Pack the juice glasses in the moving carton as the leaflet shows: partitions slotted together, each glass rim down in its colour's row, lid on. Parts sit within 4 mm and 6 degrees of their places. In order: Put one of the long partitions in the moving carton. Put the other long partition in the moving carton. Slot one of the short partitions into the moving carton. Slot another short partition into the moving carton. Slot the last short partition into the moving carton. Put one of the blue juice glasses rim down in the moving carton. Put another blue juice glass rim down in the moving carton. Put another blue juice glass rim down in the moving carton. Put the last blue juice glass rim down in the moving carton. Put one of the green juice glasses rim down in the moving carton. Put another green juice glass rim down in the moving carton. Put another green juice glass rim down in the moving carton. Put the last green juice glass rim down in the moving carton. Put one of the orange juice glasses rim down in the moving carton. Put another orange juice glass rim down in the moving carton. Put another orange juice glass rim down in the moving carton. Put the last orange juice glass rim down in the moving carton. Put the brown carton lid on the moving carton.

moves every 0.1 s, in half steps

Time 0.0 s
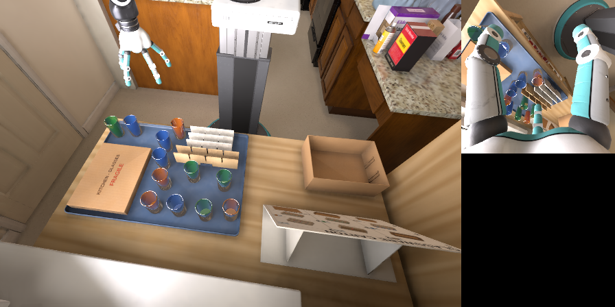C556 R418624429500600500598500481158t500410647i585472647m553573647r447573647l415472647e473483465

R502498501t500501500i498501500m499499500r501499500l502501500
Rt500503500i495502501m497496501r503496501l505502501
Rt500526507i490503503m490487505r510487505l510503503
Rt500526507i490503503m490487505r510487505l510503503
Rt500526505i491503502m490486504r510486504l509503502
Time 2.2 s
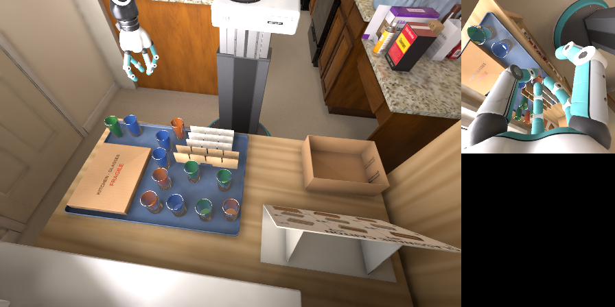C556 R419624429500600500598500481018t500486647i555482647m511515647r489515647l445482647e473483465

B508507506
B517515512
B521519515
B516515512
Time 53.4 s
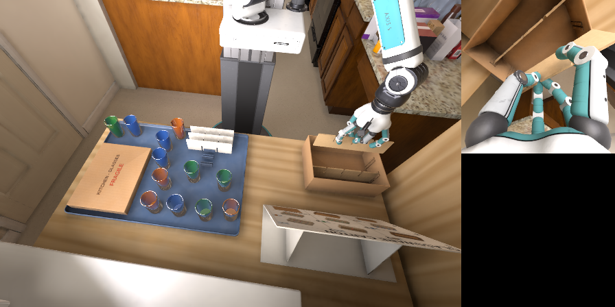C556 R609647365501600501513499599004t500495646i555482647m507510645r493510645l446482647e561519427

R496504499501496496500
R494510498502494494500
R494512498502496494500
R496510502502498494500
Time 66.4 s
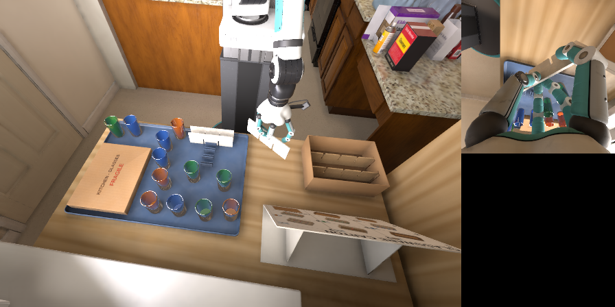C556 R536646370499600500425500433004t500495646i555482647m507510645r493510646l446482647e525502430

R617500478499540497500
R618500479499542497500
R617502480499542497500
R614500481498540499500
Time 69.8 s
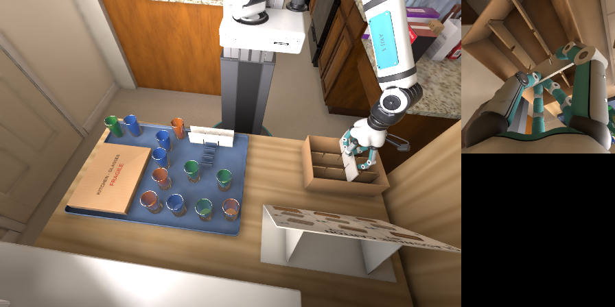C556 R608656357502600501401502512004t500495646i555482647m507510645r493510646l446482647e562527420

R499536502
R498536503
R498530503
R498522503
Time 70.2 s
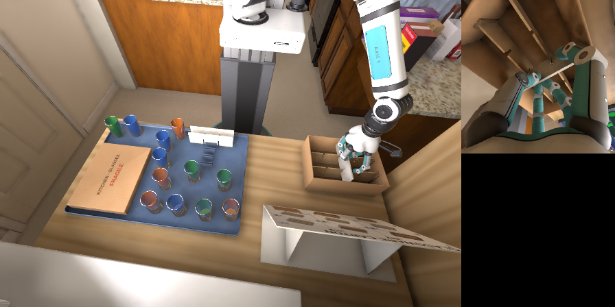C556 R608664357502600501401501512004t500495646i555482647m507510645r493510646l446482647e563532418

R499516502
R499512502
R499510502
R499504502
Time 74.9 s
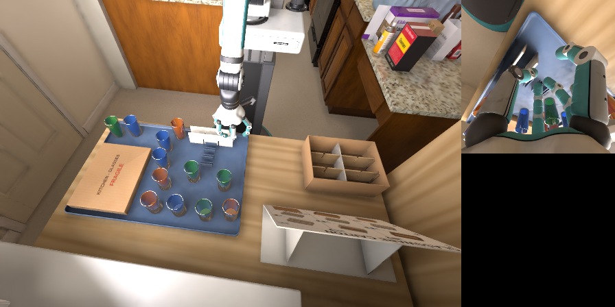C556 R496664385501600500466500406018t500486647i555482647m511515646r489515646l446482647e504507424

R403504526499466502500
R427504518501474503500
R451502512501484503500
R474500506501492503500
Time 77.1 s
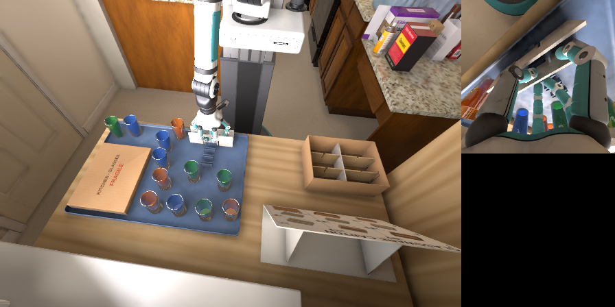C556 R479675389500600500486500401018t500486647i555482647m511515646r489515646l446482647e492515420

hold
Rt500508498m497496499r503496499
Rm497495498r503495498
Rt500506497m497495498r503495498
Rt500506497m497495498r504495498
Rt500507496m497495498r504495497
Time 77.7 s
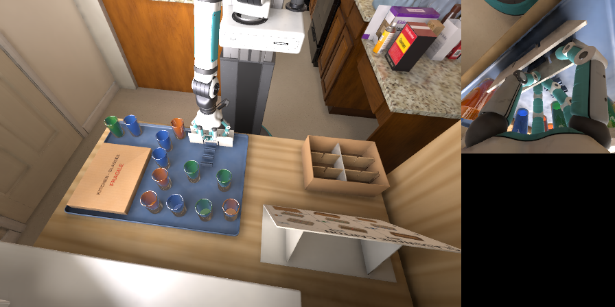C556 R479675389500600500486500401004t500494646i555482647m507510645r493510645l446482647e492515420

Rt500508495
Rm497495497
Rt500509494
Rr503495497
hold
R499496502
R499480502
R499460502
R501440503
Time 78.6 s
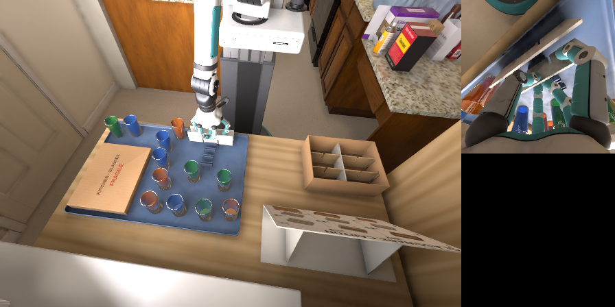C556 R479672389500600499486499401004t500494645i555482647m507510645r493510645l446482647e493512423

R502426504
R507410500
R521404497501496498500
R557424488501482498500
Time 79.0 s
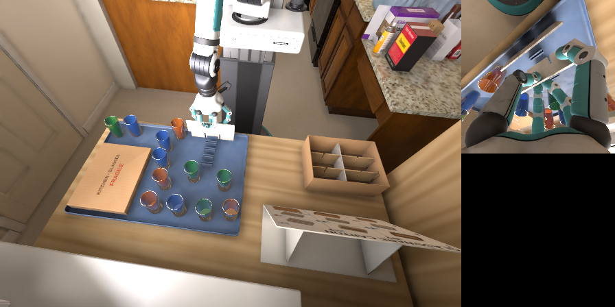C556 R481652389500600499488499401004t500494645i555482647m507510645r493510645l446482647e499500435

R590452481502470501500
R611478476502464501500
R617494473500462500500
R617502473499462497500
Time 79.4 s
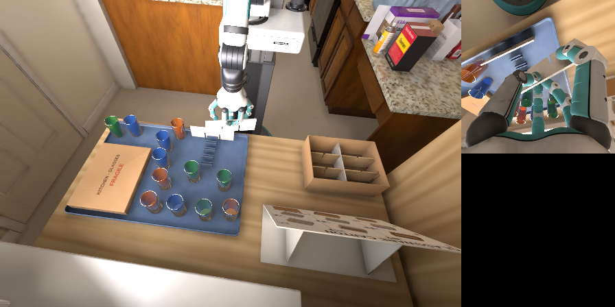C556 R503646383499600500513500401004t500494645i555482647m507510645r493510645l446482647e511497437

R619502474499462497500
R619502474499462497500
R619500474499462497500
R619500474499462497500
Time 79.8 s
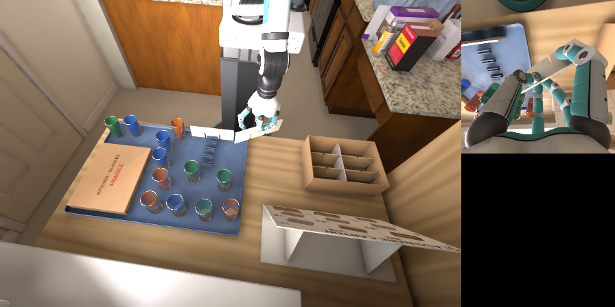C556 R526646378500600500537500407004t500494645i555482647m507510645r493510645l446482647e523499434

R619502474499462497500
R619502474501462498500
R619502474501462498500
R619502474499462497500
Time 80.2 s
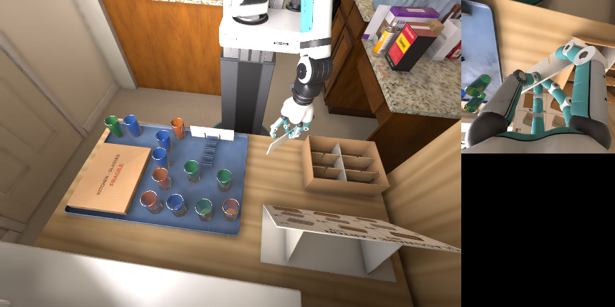C556 R555647371500600501564501423004t500494645i555482647m507510645r493510645l446482647e535503430

R616500475499464497500
R616500475498464499500
R617500473498462499500
R619500474499462497500
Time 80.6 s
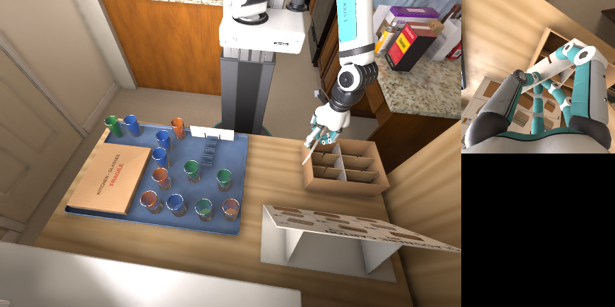C556 R581647365500600500583501444004t500494645i555482647m507510645r493510645l446482647e548510427

R616498475499464497500
R616498475499464497500
R615500476498464499500
R605500477498466499500
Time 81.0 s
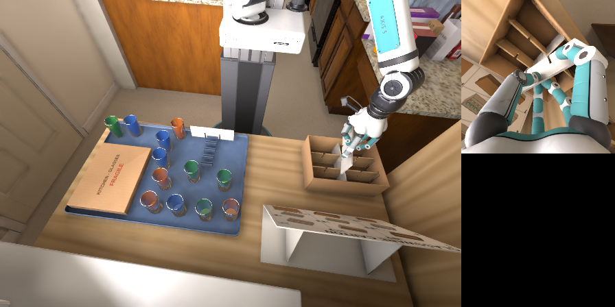C556 R607647359500600500595500469004t500494645i555482647m507510645r493510645l446482647e560521424

R591498480499470497500
R568498485499478497500
R544498491498486499500
R521498497498492499500
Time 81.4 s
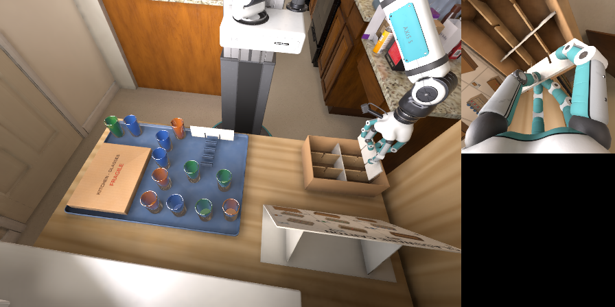C556 R623648356500600500599500486004t500494645i555482647m507510645r493510645l446482647e567530422

hold
hold
hold
hold
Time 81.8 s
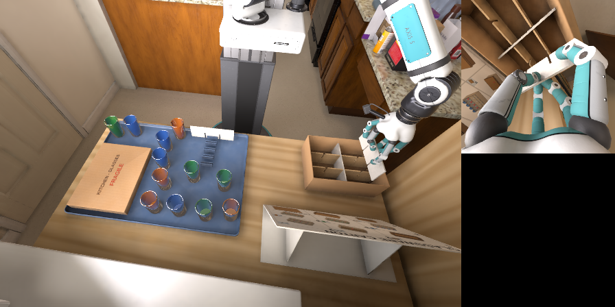C556 R624648355501600500599499487004t500494645i555482647m507510645r493510645l446482647e568530422

hold
hold
R493502503494500491500
R491508503488500485500
R491508506488500489500
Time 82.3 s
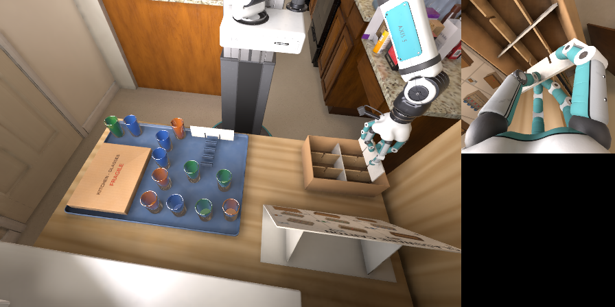C556 R623649355507600495599492488004t500494645i555482647m507510645r493510645l446482647e566527423

R497508508491500496500
R500508507
R500508507499500502500
R499504509
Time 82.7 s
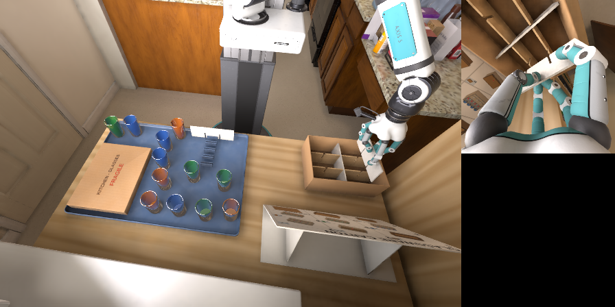C556 R623651356507599492599492488004t500494645i555482647m507510645r493510645l446482647e566526424

R499500509
R498500506503500499500
R497504501506500499500
R497508493511500498500
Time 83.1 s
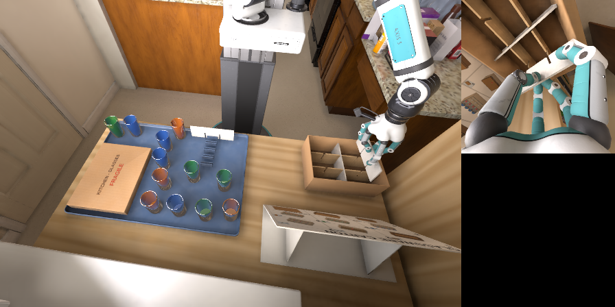C556 R623652357507600495599492488004t500494645i555482647m507510645r493510645l446482647e566527423

R497512491513500499500
R496520495508500498500
R498524499
R497530501
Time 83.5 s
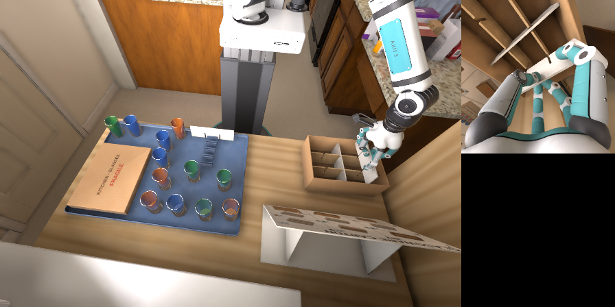C556 R623657355508600500599492487004t500494645i555482647m507510645r493510645l446482647e567533420

R499534502
R499534502
R499530502
R498524503
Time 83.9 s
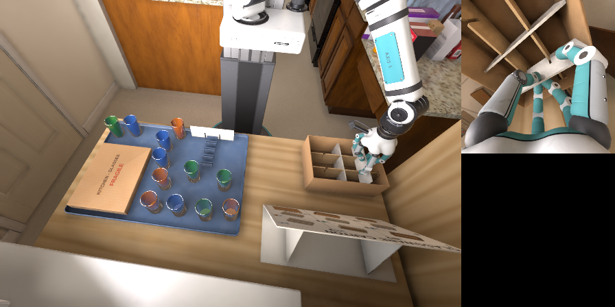C556 R623665355508600500599492487004t500494645i555482647m507510645r493510645l446482647e568538418

R498516503
R498512503
R499510502
R499504502
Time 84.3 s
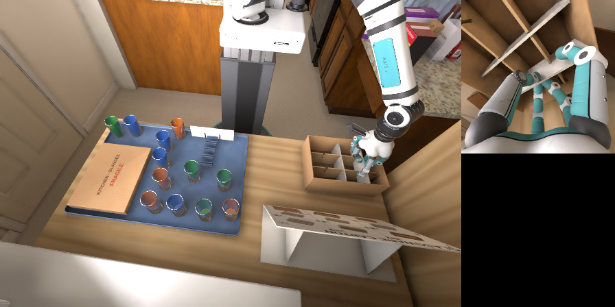C556 R623668355508600500599492487004t500494645i555482647m507510645r493510645l446482647e569540417

hold
hold
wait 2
R498516503
R498532503
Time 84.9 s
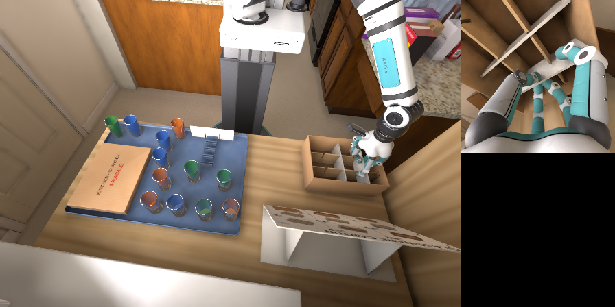C556 R623668355509600500599492487004t500494645i555482647m507510645r493510645l446482647e569541417

R498532503
R499520502
R499510502
hold
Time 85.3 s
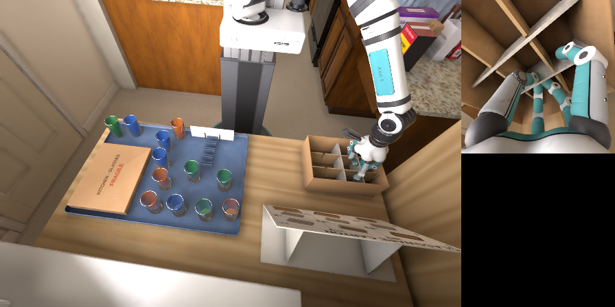C556 R623675355508600500599492487004t500494645i555482647m507510645r493510645l446482647e570545416

hold
R496498502t500495500m502503500r498503500
hold
Rt500495500m502503500r498503500
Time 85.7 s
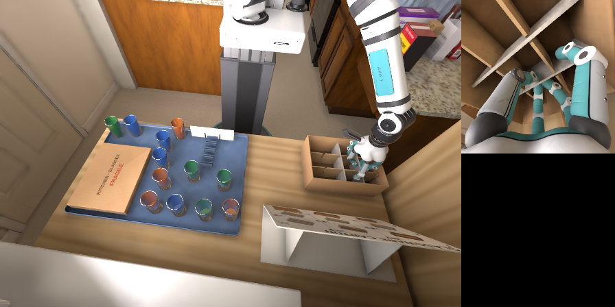C556 R623675355508600500599492487009t500491645i555482647m508512645r492512645l446482647e570545416

Rt500493501m503503500r497503500
Rt500496501m503503500
Rt500498501m502502501r498502501
Rt500500501
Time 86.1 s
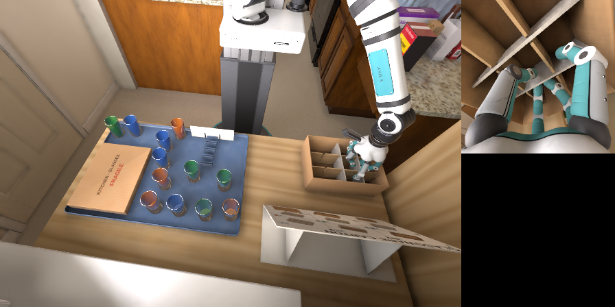C556 R623675355508600500599492487019t500486646i555482647m511515646r489515646l446482647e570545416

Rm500500501r500500501
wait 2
R499472502
R499448502
R492434504
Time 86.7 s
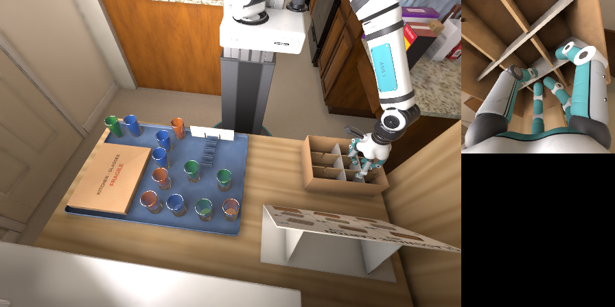C556 R623670355509600500599491487018t500486647i555482647m511515646r489515646l446482647e569541417

R482436509500502500500
R457446514500512500500
R429462522502524501500
R402482530503532502500
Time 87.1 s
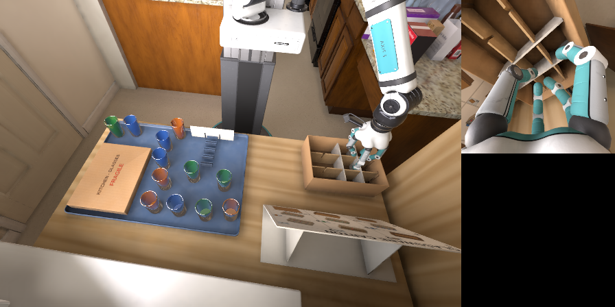C556 R614659358508600499597492478018t500486647i555482647m511515646r489515646l446482647e563528420

R386496536502536501500
R378502538502538501500
R378504538503538502500
R379504539503538502500
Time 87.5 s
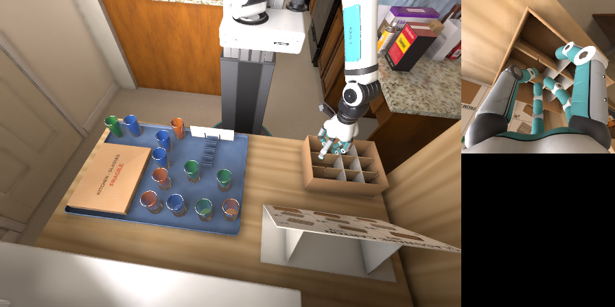C556 R592659365508600499589492455018t500486647i555482647m511515646r489515646l446482647e552517422

R379504539502538501500
R378504538502538501500
R378504538503538502500
R379504539503538502500
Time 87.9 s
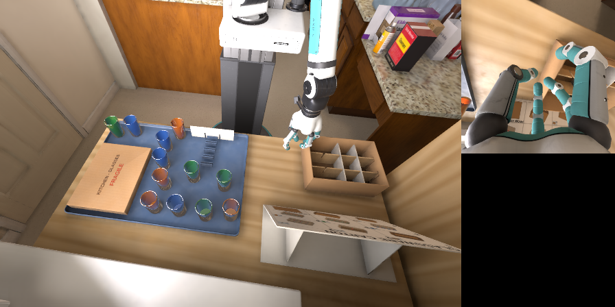C556 R562660374507600498570494429018t500486647i555482647m511515646r489515646l446482647e540510423

R379504539502538501500
R379504536501538503500
R378504538502538504500
R378504538502538504500
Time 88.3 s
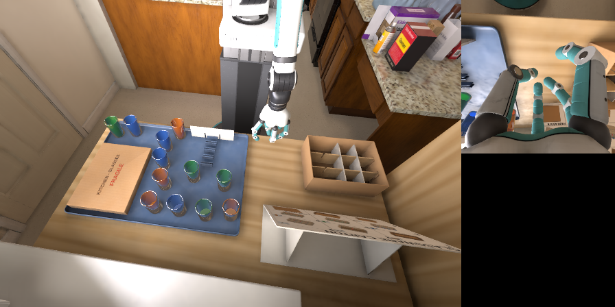C556 R536662381505600498547496412018t500486647i555482647m511515646r489515646l446482647e526506424

R379506539502538504500
R380504537502538504500
R379504536502538504500
R376504537502538504500
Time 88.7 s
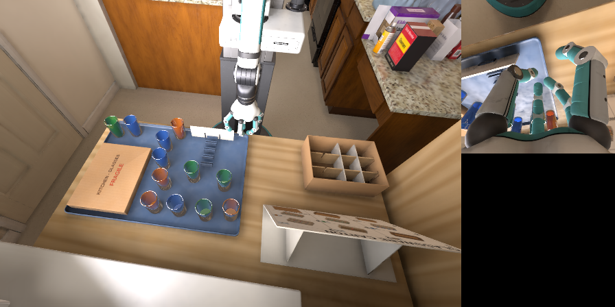C556 R510663389503600498520497402018t500486647i555482647m511515646r489515646l446482647e512505426

R378506538502536504500
R387506535502534504500
R402504530502530504500
R427502523502524504500
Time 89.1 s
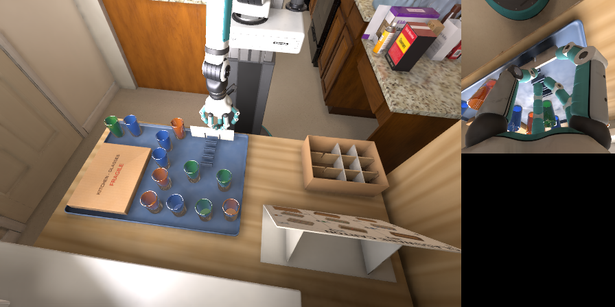C556 R486664397502600499494499400018t500486647i555482647m511515646r489515646l446482647e497505429

R449502514502516504500
R474500506
hold
R499498502500500500500
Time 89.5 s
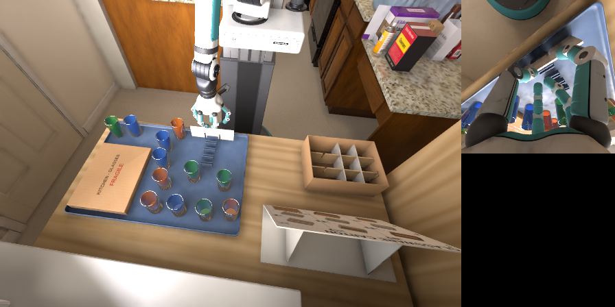C556 R479665399500600500487500401018t500486647i555482647m511515646r489515646l446482647e494506430

hold
hold
hold
hold
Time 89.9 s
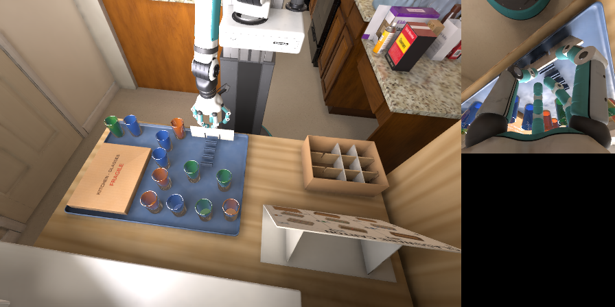C556 R479665399500600500487500401018t500486647i555482647m511515646r489515646l446482647e493506430

R503514502
R503528502
R503532502
R502530501
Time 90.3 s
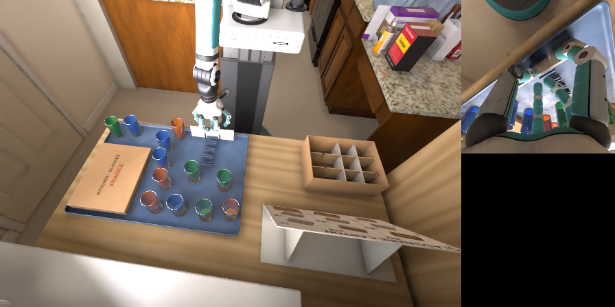C556 R480670399500600500487500401018t500486647i555482647m511515646r489515646l446482647e492509426

R502528501
R499524502
R499512502
hold
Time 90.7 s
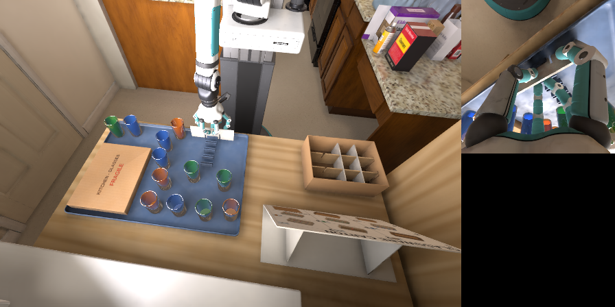C556 R480675399500600500487500401018t500486647i555482647m511515646r489515646l446482647e491513422

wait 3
Rt500506499m497496499r503496499
hold
Rt500507499m497496499r503495499
Rt500505499m497495498r504495498
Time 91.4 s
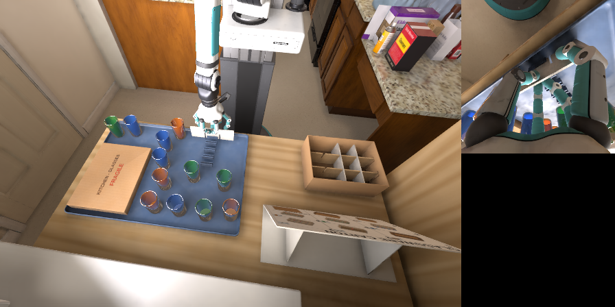C556 R480674399500600500487500401008t500492646i555482647m508511645r492511646l446482647e491513422

Rt500504499m496495498r504495497
Rt500506497r505494496
Rt500507496m496495497r504494496
Rt500508495
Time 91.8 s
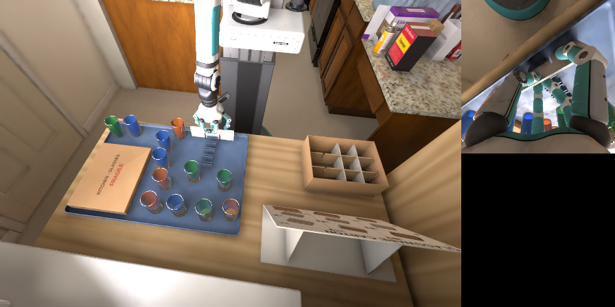C556 R480674399500600500487500401004t500493646i555482647m507510645r493509645l446482647e491513422

Rt500509495
Rt500509495
Rt500510494
hold
R501496503
R501480503
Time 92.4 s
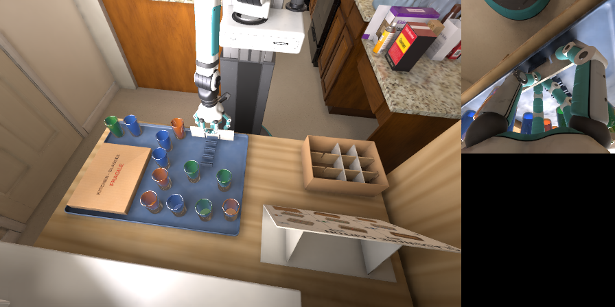C556 R480674399500600500487500401004t500494645i555482647m507510645r493510645l446482647e491513423

R499460502
R499440502
R504424501500502500500
R527418492500510500500
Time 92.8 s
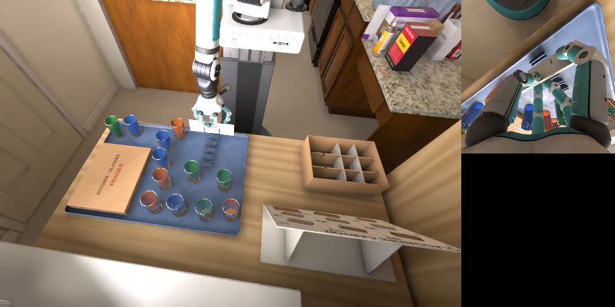C556 R480662398500600500486500401004t500494645i555482647m507510645r493510645l446482647e495504431

R554424484500522500500
R587450472500534500500
R607478464500544500500
R615494459501548498500
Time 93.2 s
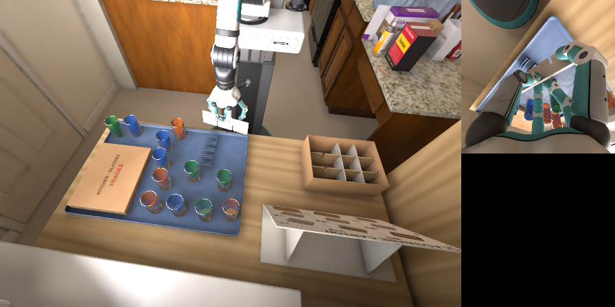C556 R497651393499600500463499407004t500494645i555482647m507510645r493510645l446482647e508497437

R617496459499548497500
R619496460499548497500
R617494459498548499500
R616496460498548499500
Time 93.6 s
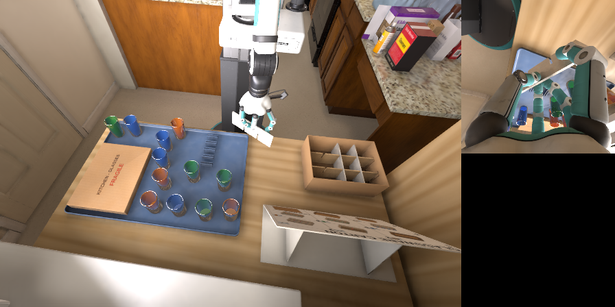C556 R523650383499600500433499426004t500494645i555482647m507510645r493510645l446482647e521499434

R616496460499548497500
R617496459499548497500
R617496459499548497500
R616494460499548497500
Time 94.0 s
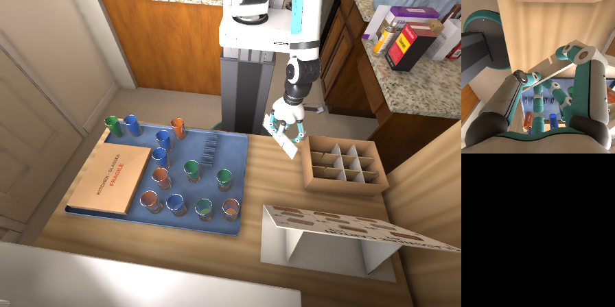C556 R545650375499600500413499451004t500494645i555482647m507510645r493510645l446482647e533503430

R616494460499548497500
R616494460498548499500
R615496459498546499500
R605494462499544497500
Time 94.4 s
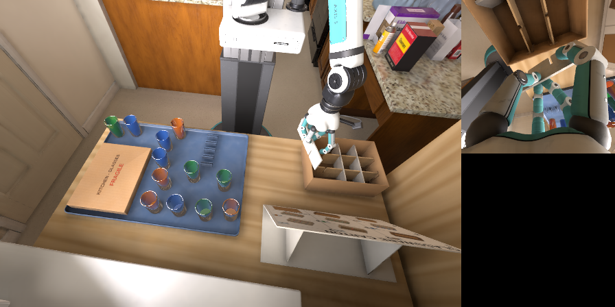C556 R574649365499600500401499489004t500494645i555482647m507510645r493510645l446482647e545510426

R591494470499538497500
R568496478498528499500
R546496485498520499500
R523496494
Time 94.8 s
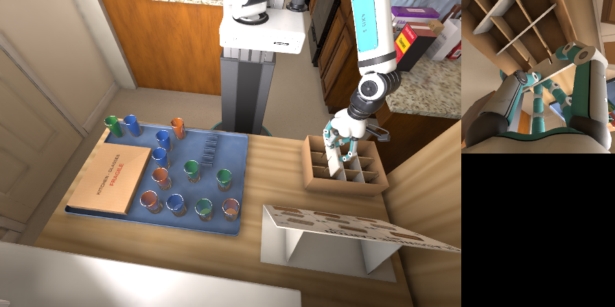C556 R589648360499600500400499510004t500494645i555482647m507510645r493510645l446482647e552516424

hold
hold
hold
hold
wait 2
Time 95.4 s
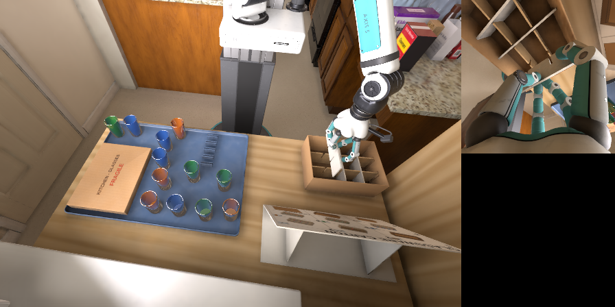C556 R591648359500600500401500512004t500494645i555482647m507510645r493510645l446482647e553516424

R500500500506500502500
R501504498512500503500
R499508497513500502500
R498508496510500500500
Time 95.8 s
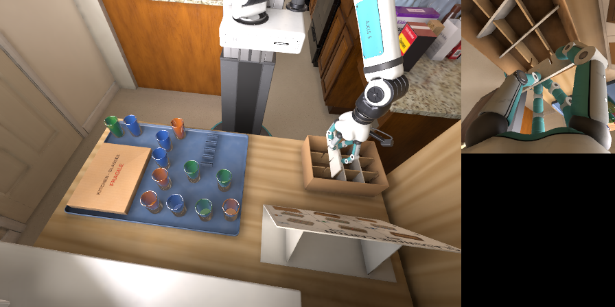C556 R592649359498600506401497512004t500494645i555482647m507510645r493510645l446482647e554519421

R497508498
R497506498
R497504498
R498502496
